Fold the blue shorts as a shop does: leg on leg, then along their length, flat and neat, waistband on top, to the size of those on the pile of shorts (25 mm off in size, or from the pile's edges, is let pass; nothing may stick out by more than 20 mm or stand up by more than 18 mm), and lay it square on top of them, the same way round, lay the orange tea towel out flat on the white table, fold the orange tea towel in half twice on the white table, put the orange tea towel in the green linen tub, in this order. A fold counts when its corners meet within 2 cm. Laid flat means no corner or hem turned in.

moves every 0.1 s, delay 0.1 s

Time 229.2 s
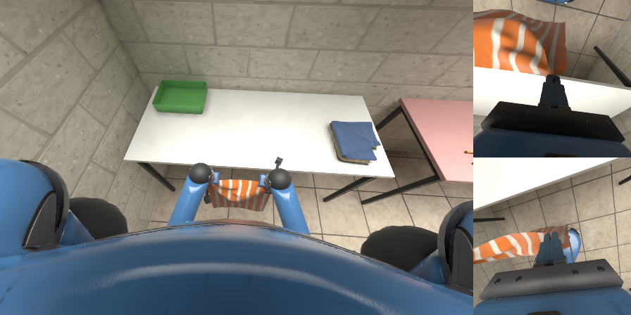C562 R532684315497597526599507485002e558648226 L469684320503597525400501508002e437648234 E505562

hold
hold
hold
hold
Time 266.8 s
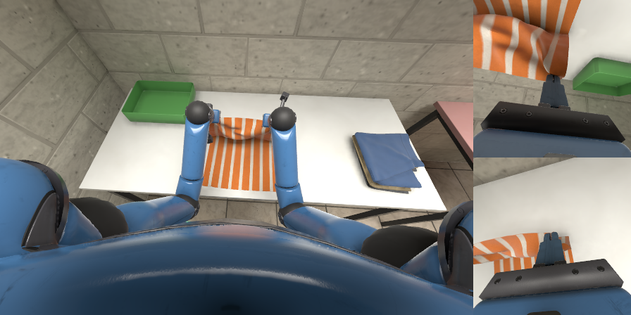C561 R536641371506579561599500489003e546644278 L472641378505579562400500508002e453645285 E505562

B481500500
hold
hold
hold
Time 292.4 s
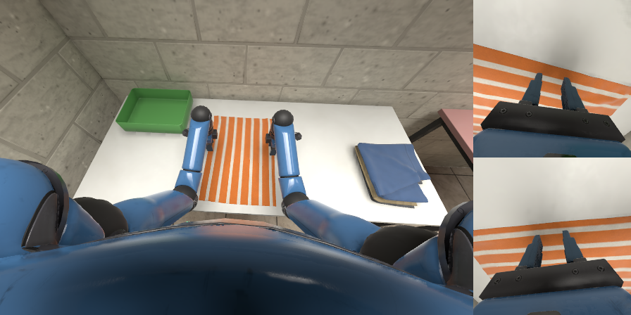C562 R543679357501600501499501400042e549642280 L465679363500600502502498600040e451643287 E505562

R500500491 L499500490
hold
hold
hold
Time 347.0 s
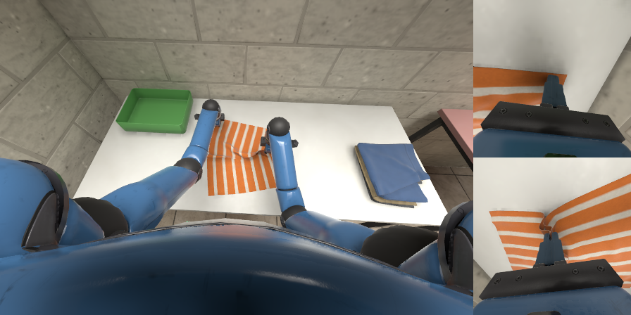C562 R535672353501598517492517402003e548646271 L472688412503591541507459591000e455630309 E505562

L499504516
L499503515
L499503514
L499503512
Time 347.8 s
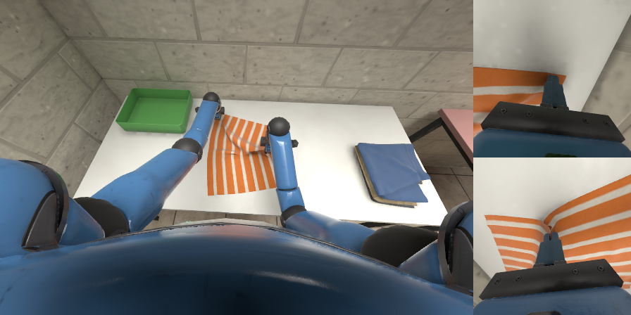C562 R535672353501599517492517402003e548646271 L472688422503591541507459591000e457618321 E505562

hold
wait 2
L499493499
L499484497
L499480494499500500500
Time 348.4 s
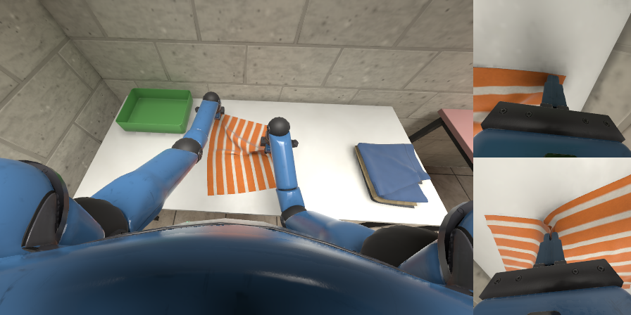C562 R535673353501599517492517402003e548646270 L471687422503591541507459591000e457619320 E505562

L500483490498500500510
L500491487496500500509
L499498485493500501514
L498501482492500501500
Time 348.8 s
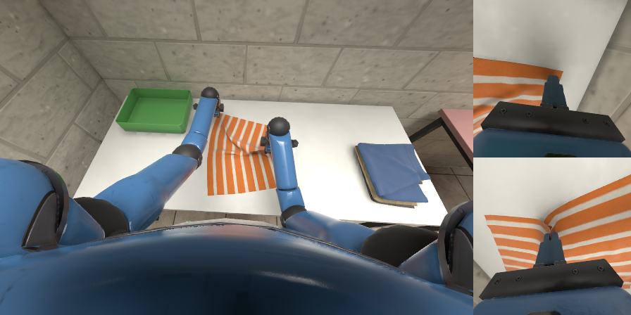C562 R536672353501599517492517402003e548646271 L471680418503593538507462592000e456623317 E505562

L499501479493500500520
L498501475493500500500
L498500473493500501515
L498501470492500501500
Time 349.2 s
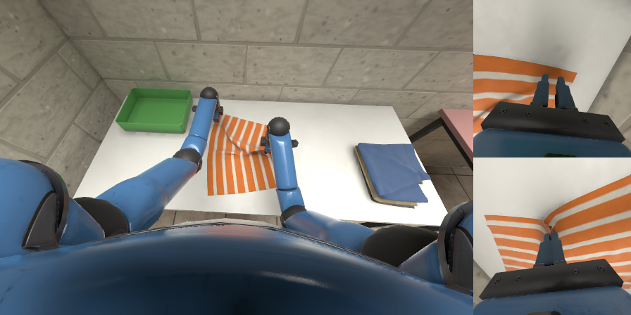C562 R536673353501599517492517402003e548646270 L470680408502596527507473596020e456626313 E505562

L498502467492500500506
L498502465492500500500
L497502462492500501506
L497502459493500501500
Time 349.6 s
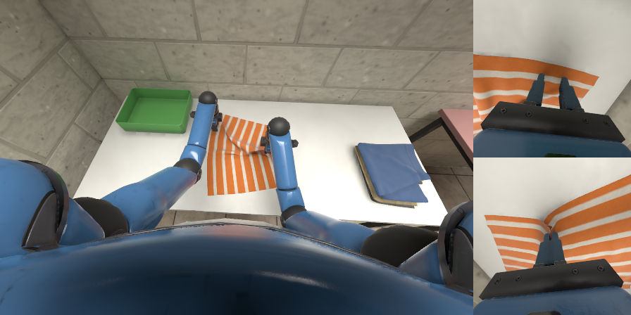C562 R535673353501599517492517402003e548646270 L469681394502599516507484598031e455632306 E505562

L497503457493500501505
L497503458493500500500
L497503461493500500503
L497503468494500501500
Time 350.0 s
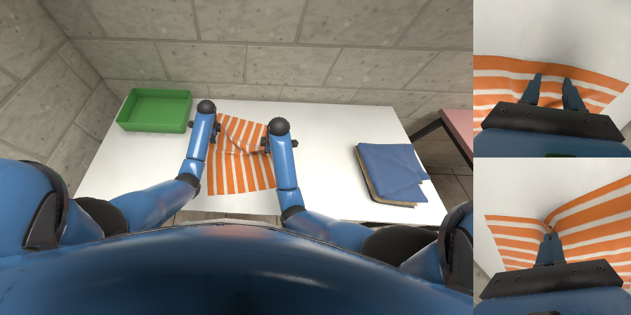C562 R536673353501599517492517402003e548646270 L468682376501600506508494600042e453639295 E505562

L498502476496500501500
L499501486
hold
hold
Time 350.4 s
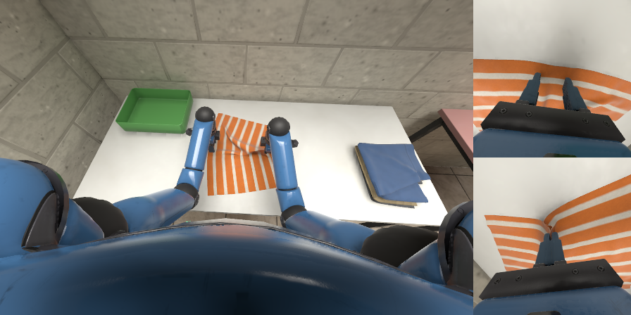C562 R536673353501599517492517402003e548646270 L467683365500600500508500600045e452642288 E505562

hold
hold
hold
L500502500
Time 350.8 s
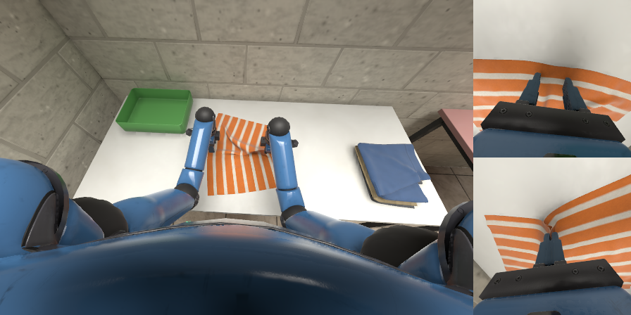C562 R536673353501599517492517402003e548646270 L467683365500600500508500600045e452642288 E505562

L500505500
L499506500
L499505500
L500505500
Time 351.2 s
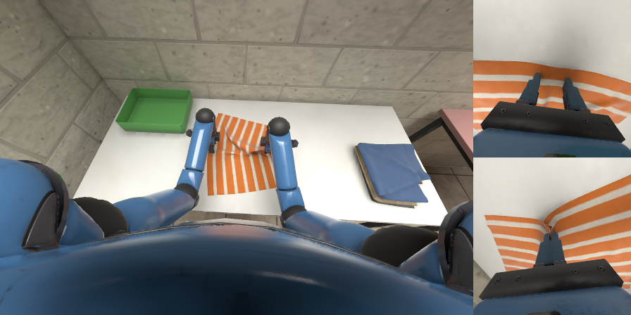C562 R536673353501599517492517402003e548646270 L467685365500600500508500600045e452642288 E505562

L500505500
L500505500
L500505500
L500505500
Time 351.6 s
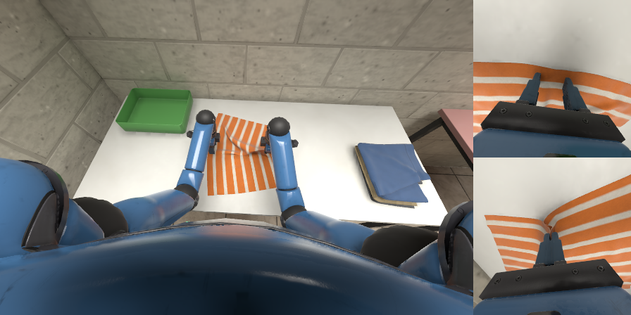C562 R536673353501599517492517402003e548646270 L467687365500600500508500600045e452643288 E505562

L500505500500500499500
L500505500
L500500500500500500500
hold
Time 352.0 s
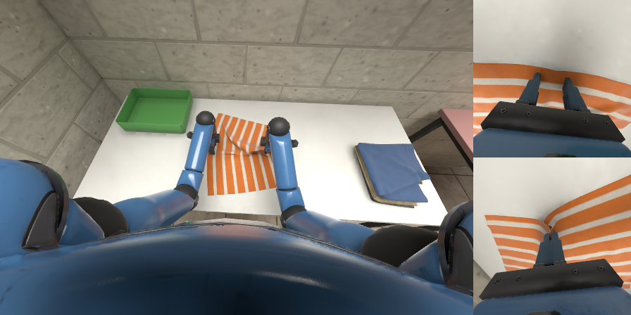C562 R535672353501599517492517402003e548646271 L467689365500600500507500600045e452643288 E505562

hold
hold
hold
hold
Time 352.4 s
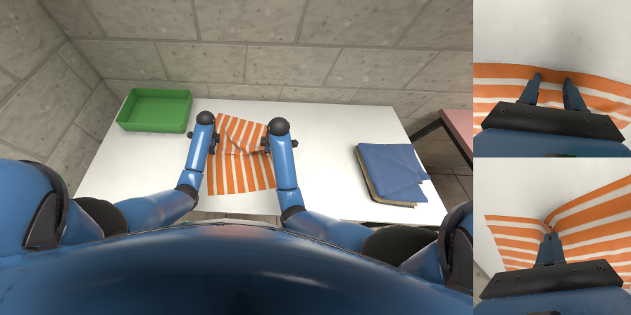C562 R536673353501599517492517402003e548646270 L467689365500600500507500600045e452643288 E505562

hold
L500501500
L500502500
L500503500
L500504500
hold
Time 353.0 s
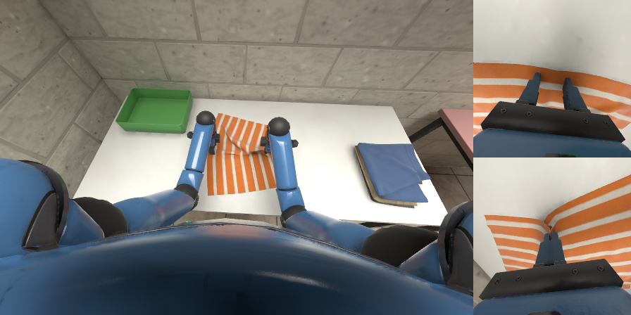C562 R535672353501599517492517402003e548646271 L467689365500600500507500600045e452643288 E505562

L500504500500500500490
hold
L499504500500500499490
L498504500
L498504500500500500490
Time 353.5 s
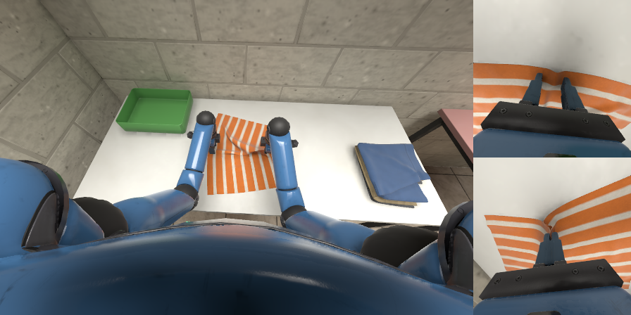C562 R535673353501599517492517402003e548646271 L467689365500600500507500600036e452643288 E505562

L498504500500500500490
L498504500500500500490
L497504500
hold
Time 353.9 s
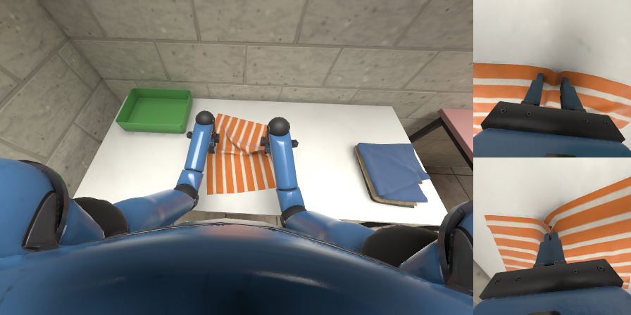C562 R535673353501599517492517402003e548646271 L466689365500600500507500600035e452643288 E505562

L498504499500500500490
L498505499500500500490
L498504500499500500492
L498504500499500500492
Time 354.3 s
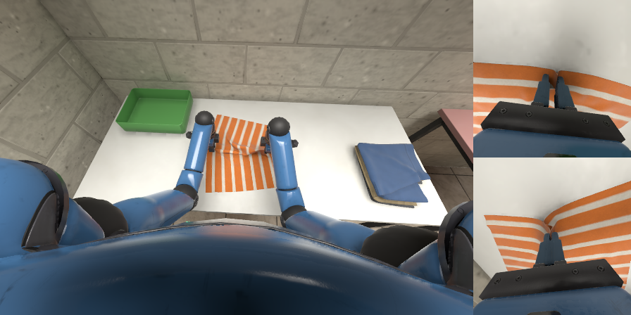C562 R535672353501599517492517402003e548646271 L466689365500600500507500600016e451643288 E505562

L499505500
hold
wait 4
L500505499500500500508
L499504499
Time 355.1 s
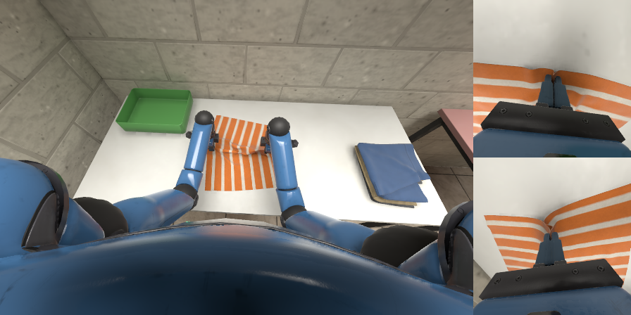C562 R535672353501599517492517402003e548646271 L465689366500600500507500600007e451643288 E505562

hold
L498503500
L498503500499500500494
L498503499500500500493
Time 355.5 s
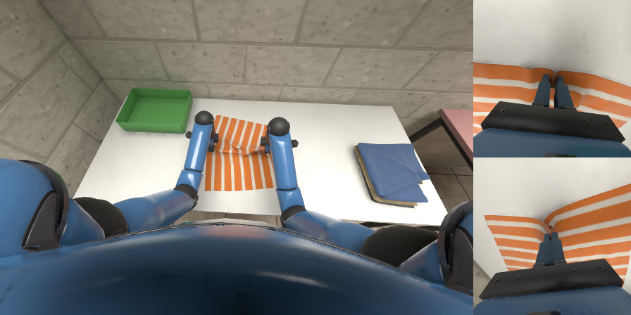C562 R535673353501599517492517402003e548646271 L465689365500600500507500600015e451643288 E505562

L498503499500500500493
L498503499500500500493
L499503500500500500495
L499503500
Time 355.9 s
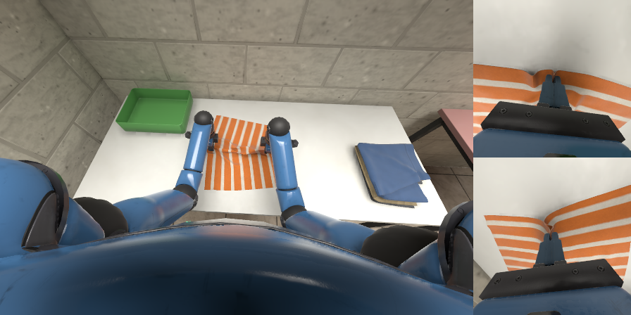C562 R535672353501599517492517402003e548646271 L464689365500600500507500600003e451643288 E505562

hold
hold
hold
hold
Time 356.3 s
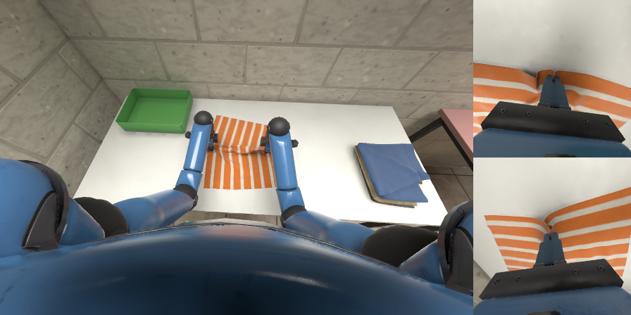C562 R535672353501599517492517402003e548646271 L464689366500600500507500600003e451643288 E505562

hold
hold
R502499502 L500497499502500499500
R504497503501500500500 L500490498504500499500
R505496503502500500500 L501482497506500499500
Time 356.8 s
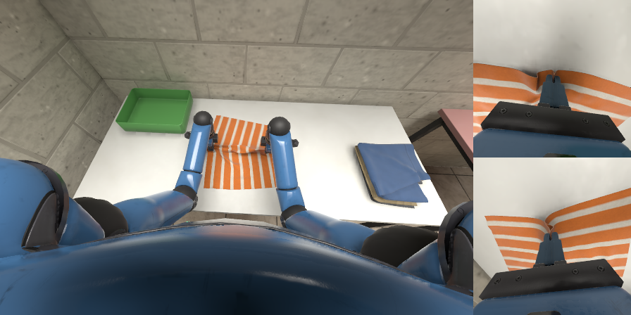C562 R536672353501598517492517402003e548645271 L464688365501600502507498600003e451643287 E505562

R506495503503500500500 L502477496507500500500
R507494503503500499500 L502476496508501500500
R508495504502500499500 L502477496508501499500
R507496504502500500500 L501478497507500499500
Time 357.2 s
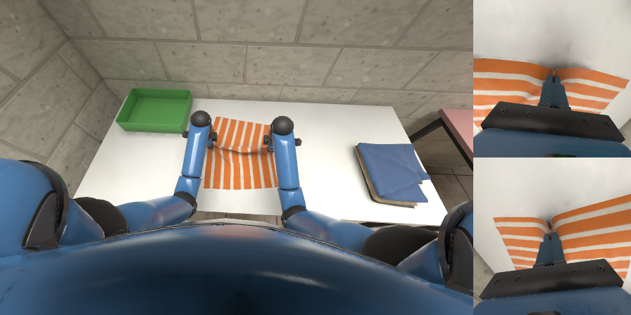C562 R539670355502598521493521403003e548646271 L465678364501599513508486599003e451645282 E505562

R506496504502500500500 L501481497506500500500
R504497503 L501485498505500500500
R503497502501500500500 L501488498504500500500
L500494499
